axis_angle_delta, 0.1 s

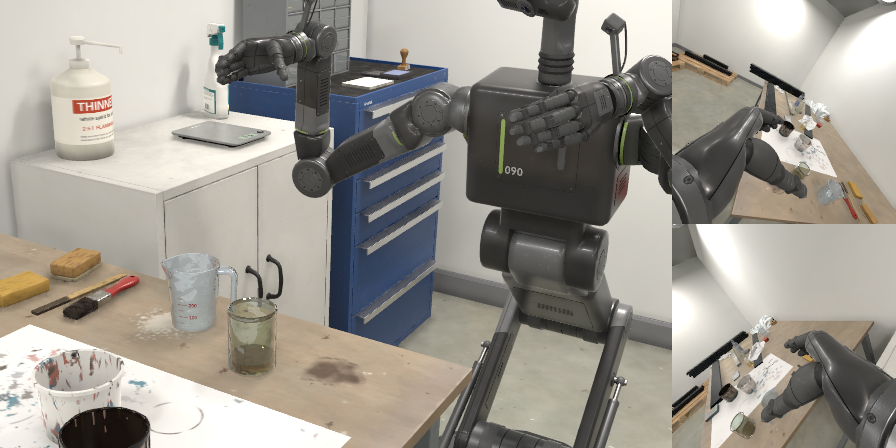R 315 -493 384, 84 43 -34, 49 -87 12, 96, tips 15 -12 123, 21 106 124, 4 106 125, -13 107 122, -28 104 102. L 450 68 394, 35 -87 -35, -94 -33 -12, 96, tips 15 12 123, 21 -106 124, 4 -106 125, -13 -107 122, -28 -104 102. Camera 1639 447 658, -82 -46 -33, -50 86 3

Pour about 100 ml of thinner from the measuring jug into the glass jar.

right position: 0.0 0.0 0.0
left position: 0.0 0.0 -0.1
